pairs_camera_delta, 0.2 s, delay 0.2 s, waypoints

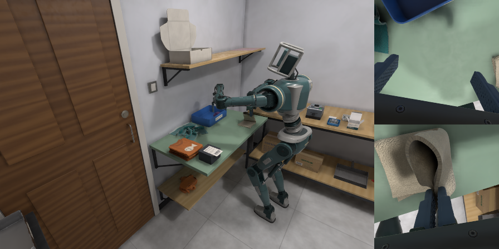R 599 -90 1716, 18 80 57, 63 -54 56, 6. L 295 -131 1668, 7 90 43, 97 -15 17, 110. Base. Camera 806, -7 -90 -43

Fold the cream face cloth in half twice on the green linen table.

R: position x=-9 y=+18 z=-7 rotation rx=+3.6 ry=+1.0 rz=-3.7 grip=-6 | L: position x=+0 y=+0 z=+0 | base forward=+0 left=+0 turn_left=+0.0
